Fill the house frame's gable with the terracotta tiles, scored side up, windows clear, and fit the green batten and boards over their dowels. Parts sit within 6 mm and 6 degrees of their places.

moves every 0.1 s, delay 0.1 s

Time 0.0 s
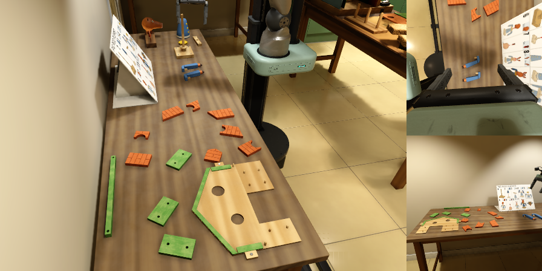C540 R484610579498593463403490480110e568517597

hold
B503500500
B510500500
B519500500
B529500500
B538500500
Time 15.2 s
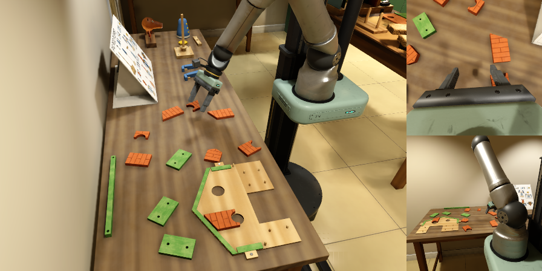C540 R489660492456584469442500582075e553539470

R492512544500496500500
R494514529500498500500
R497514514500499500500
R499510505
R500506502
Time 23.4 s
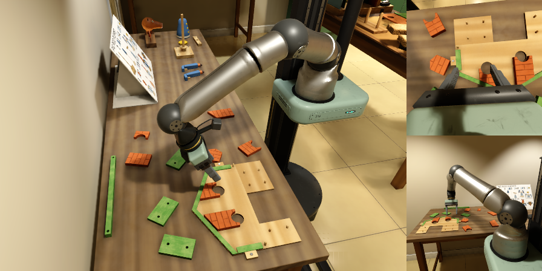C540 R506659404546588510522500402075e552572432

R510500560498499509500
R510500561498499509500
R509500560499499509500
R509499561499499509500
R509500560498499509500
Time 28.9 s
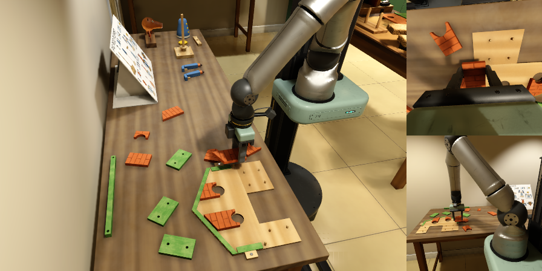C540 R526663417500600501524501403053e585539442

R504500442
R503500441
R503500442
R504500442
R503500442499501500500
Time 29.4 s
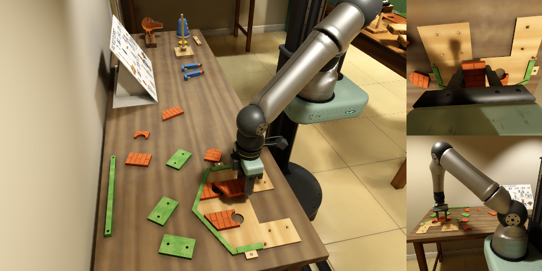C540 R528663381500600500523500403053e589555425

R503501442
R504503448
R503506456
R501509471
R500510486
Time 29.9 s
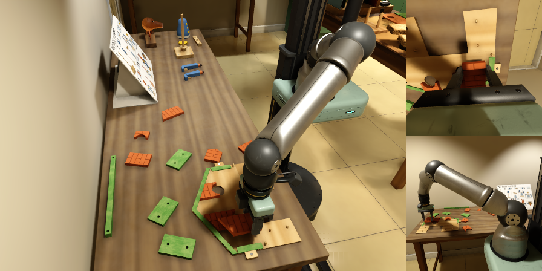C540 R529665356500600500522500402053e587569417

R499507495
R499503499
hold
hold
hold
R501501500
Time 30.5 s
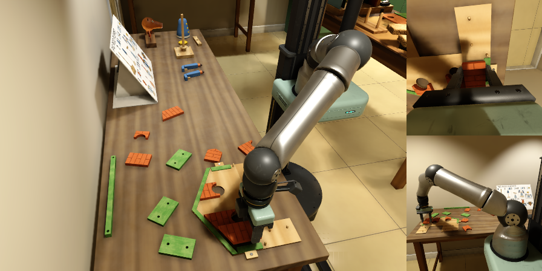C540 R529667354500600500522500402053e585573415

R502503500
R501505500
R500506501
R500505502
R500504502
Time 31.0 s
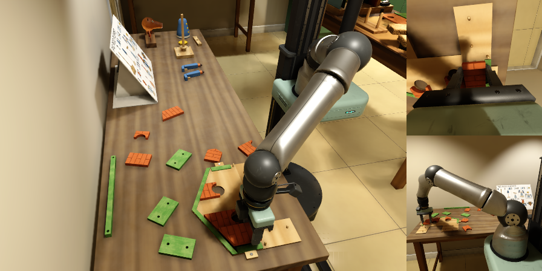C540 R529670354500600500522500402053e585574415

R499504501
R499504500
R499503499
R499502499
hold
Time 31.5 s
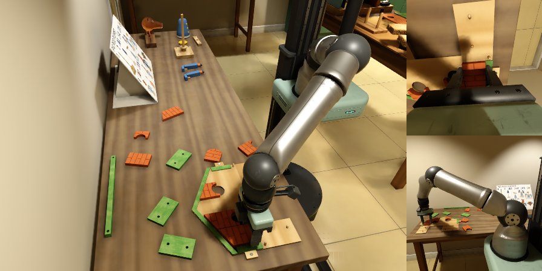C540 R529672354500600500522500402053e585575414

hold
R500501500500500500510
R500501500500500500506
hold
R500500500
R500498500
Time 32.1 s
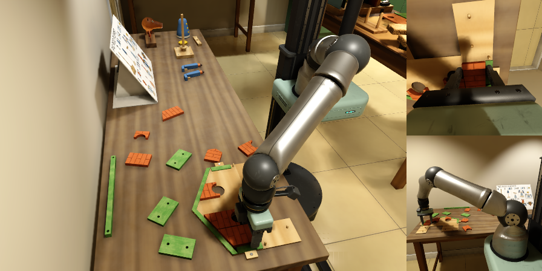C540 R529672354500600500522500402059e585575414

R500490500
R500480500
R500476502501498500500
R499477505501495499525
R496482513501487497500e495487507
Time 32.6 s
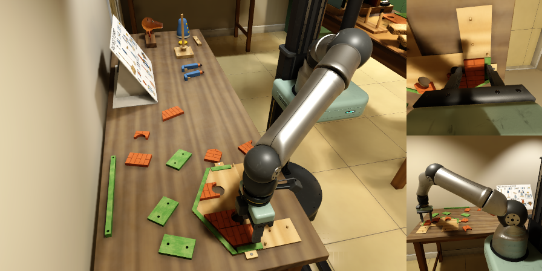C540 R529663355500600500524500403061e585570417

R492489521502479494500e489489509
R491495527504474493500
R490498530505470493500
R489500532505469493500
R489501533506468494500
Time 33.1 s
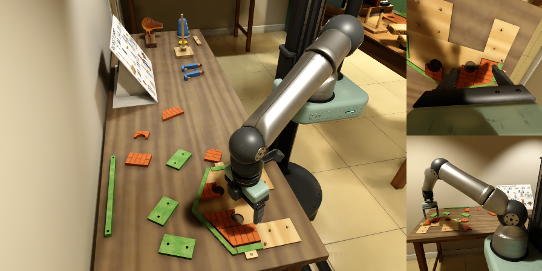C540 R525659366509599507560500420084e579565421

R490500532507468495500
R490499531508469496500
R488500532509469497500
R490500531509468497500
R490500531509468498500
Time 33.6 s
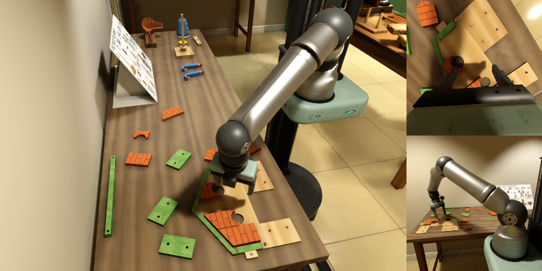C540 R519659385508596526595500469084e574563424

R489500532509469500500
R490500532509469501500
R490499531508468502500
R489499531508468504500e519483506
R489499532508469505500e521483507
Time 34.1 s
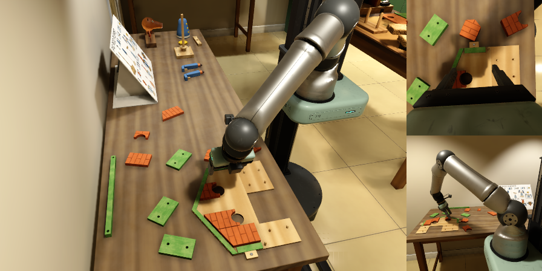C540 R514659402487590541595500530084e578556428

R490500531507469505500e519482509
R490500532507468506500
R490500532506468507500
R490502531505469507500
R491507528504472507500
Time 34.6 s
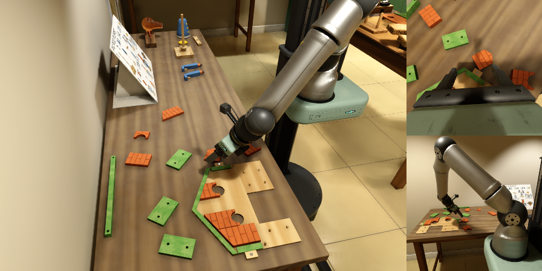C540 R508659420454582535560500580084e589546432

R493512523503477506500
R496514515501485504500
R498513507500492502500
R499509503
R499506501
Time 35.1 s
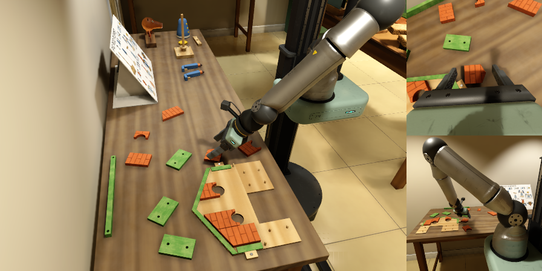C540 R505665431437576517527500596084e601552425

hold
hold
hold
R500506500
R500512499
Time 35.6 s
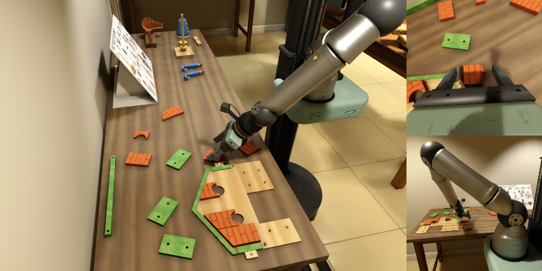C540 R505667431437576517527500596084e601555423

R500512499
R500508500
R500504500
hold
hold
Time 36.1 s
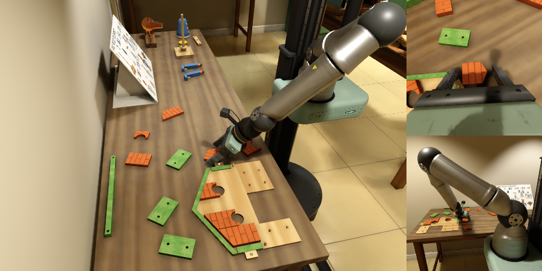C540 R505672431437576517527500596084e602559420

R500500500500500500460
R500500500500500500460
R500500500500500500460
R500500500500500500490
R500500500500500500490
R500500500500500500490
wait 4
R500491500
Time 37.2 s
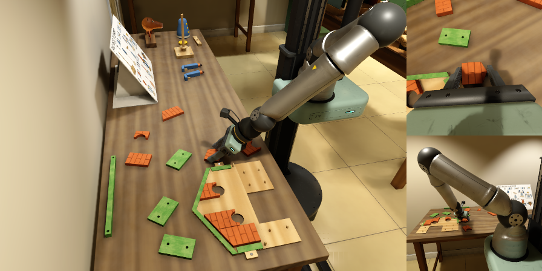C540 R505672431437576517527500596061e602559420

R500482500
R500478499500499500500
R500480496500496500500
R500485490500490500500
R499491484500484501500
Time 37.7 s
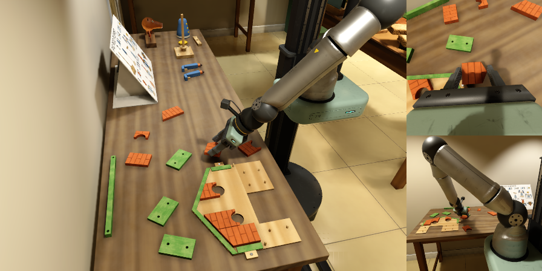C540 R505662429436576512519500598061e603550427

R499497479500478501500
R499499475500474500500
R499500474500473500500e514522485
R499500473500473500500e507521486
R498499473500473500500e501519488
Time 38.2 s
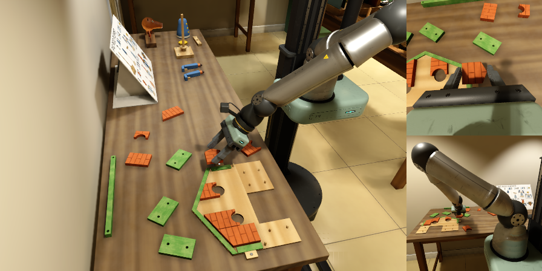C540 R504661417436576485477500597061e610558421

R499500474500472500500e494515491
R499500474499472500500
R499500474499473500500
R498500474500473500500
R498500475500473500500
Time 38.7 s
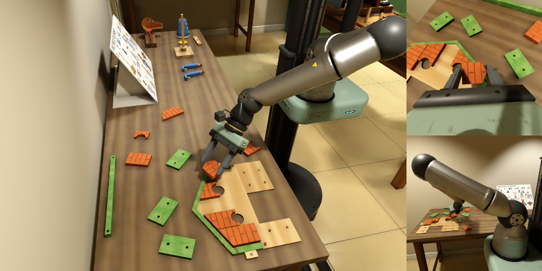C540 R503661402452576455431499572061e606565416

R498500474499473500500
R499500474499473499500
R499500474500473499500
R498499474500473500500e473513498
R499500474500473500500
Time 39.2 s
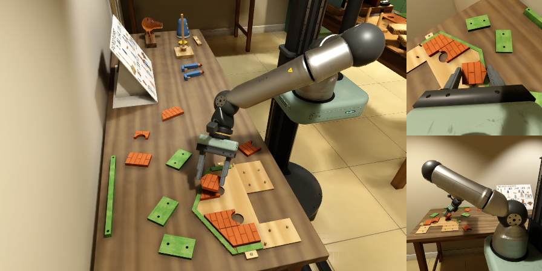C540 R502661388482576437404500527061e591569416

R499501475500473500500
R499503477499475500500
R499506481499480500500
R499508487500487500500
R499509494500494500500
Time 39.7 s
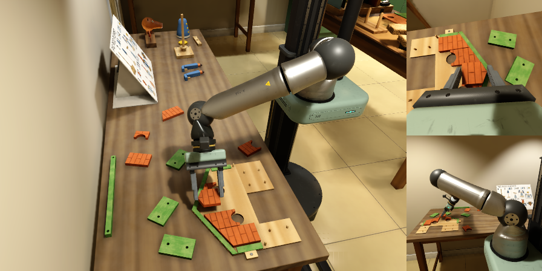C540 R502663375511576436402500483061e577578416

R500507498500498500500
R500504499
hold
hold
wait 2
R500501500500499500500
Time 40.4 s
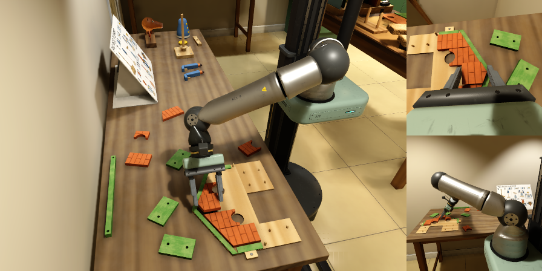C540 R502666374513576436402500479061e575581415

R500503500
R499505501
R500506500
R500507500
R500507500
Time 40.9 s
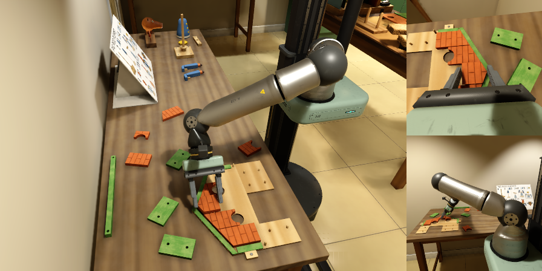C540 R501669374514576436402500478061e574583415

R499505500
R499503499
hold
hold
R500501500500500500510
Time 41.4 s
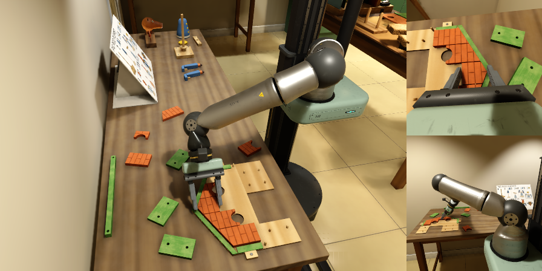C540 R501670374514576436402500478061e573584415

R500501500500500500506
R500499500
R500490500
R500482501
R499478504500501500500
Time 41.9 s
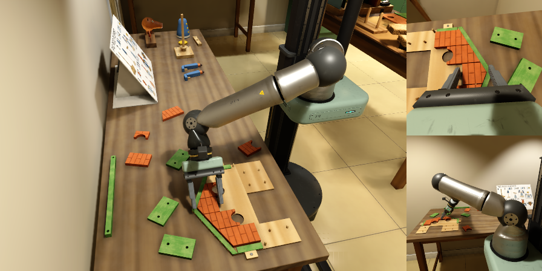C540 R501666374514576436402499478067e574581416

R497479509500502499508e504489503
R492485522499506499500
R487492535499510500500
R484496546500513500500
R483499552500515500500
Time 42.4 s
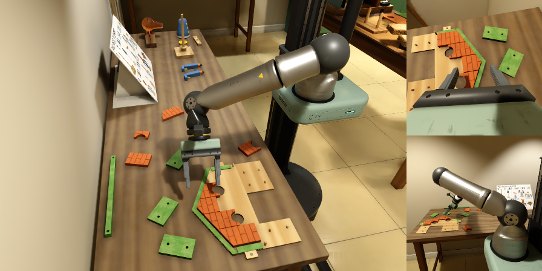C540 R497659386506575434400500490075e574576418

R481500554499515500500e490493507
R481501554499515500500e487497507
R481501553500515500500e485496509
R481500554500516500500e483496510
R481500554499516500500e482497511
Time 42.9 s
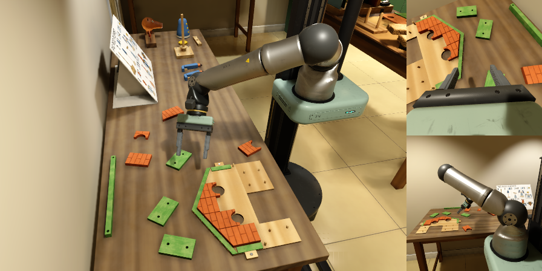C540 R486659420484574435403500523075e566571424

R482500554499515500500e480499512
R481500554500515500500e479500513
R481500554500515500500e478500514
R482500554500515500500e477502515
R481500554500516500500e477503516
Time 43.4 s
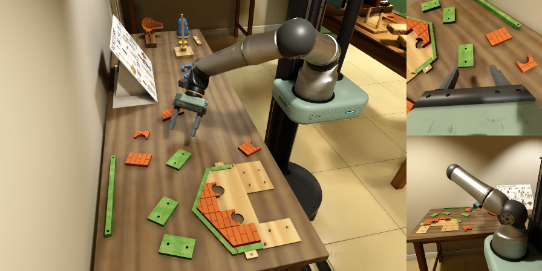C540 R477659447468573440412500548075e557571430

R481500554500516501500e477503517
R481500554499515501500e476504518
R482501554499515500500
R482503553500515500500
R483507547500514501500
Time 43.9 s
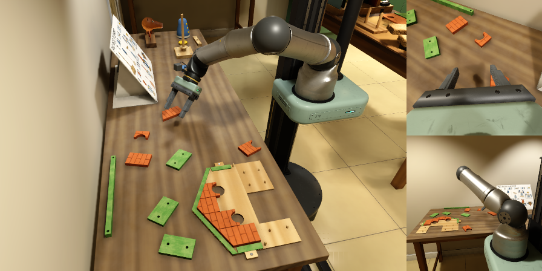C540 R468659478451572451430501571075e543573440

R486512540500512501500
R491514527500508500500
R496514513500504500500
R498510504
R499505501
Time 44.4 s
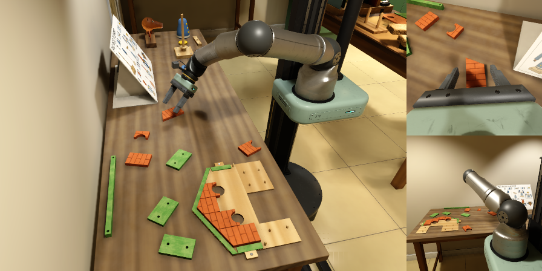C540 R462666493444572459442500581075e533578449

hold
hold
hold
R500506500
R500512501
R500512501e497511497
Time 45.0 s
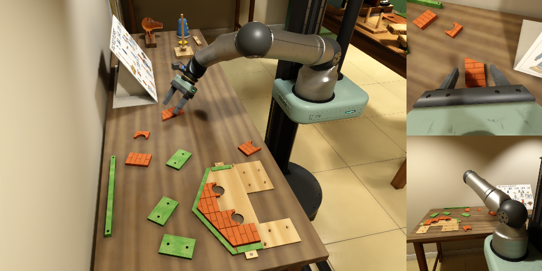C540 R462668493443572460442500582075e533579449

R500508500e499508496
hold
R500501500
R500500500500500500460
R500500500500500500460
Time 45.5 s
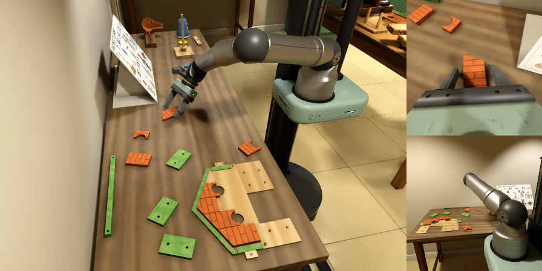C540 R462671494443572460442500582075e532583449

R500500500500500500460
R500500500500500500490
R500500500500500500490
R500500500500500500490
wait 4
R500491500
R501481500
